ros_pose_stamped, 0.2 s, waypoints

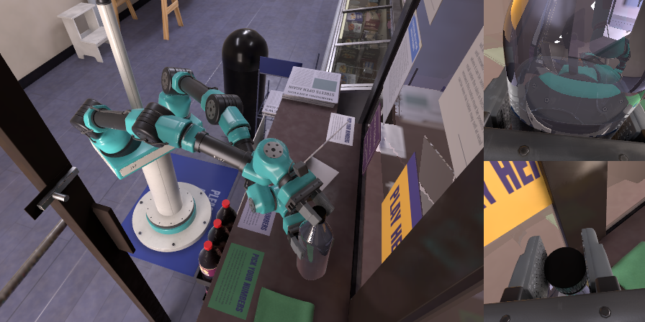R 985 -2 1202, 98 -7 -21, -8 -100 -3, 34. L 1002 -3 1060, 92 -37 9, -37 -93 -6, 79. Camera 1132 -396 1801, -49 46 -74, 67 74 1
right_pose: {position: {x: 0.9853, y: -0.0024, z: 1.2020}, orientation: {x: 0.776, y: -0.039, z: 0.630, w: 0.013}}
right_gripper: {position: 0.0343}
left_pose: {position: {x: 1.0018, y: -0.0028, z: 1.0599}, orientation: {x: 0.658, y: -0.150, z: 0.728, w: 0.118}}
left_gripper: {position: 0.0791}

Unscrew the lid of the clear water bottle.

right_pose: {position: {x: 0.9846, y: -0.0018, z: 1.2029}, orientation: {x: 0.772, y: 0.065, z: 0.630, w: -0.060}}
right_gripper: {position: 0.0245}
left_pose: {position: {x: 1.0018, y: -0.0033, z: 1.0598}, orientation: {x: 0.657, y: -0.150, z: 0.730, w: 0.118}}
left_gripper: {position: 0.0696}
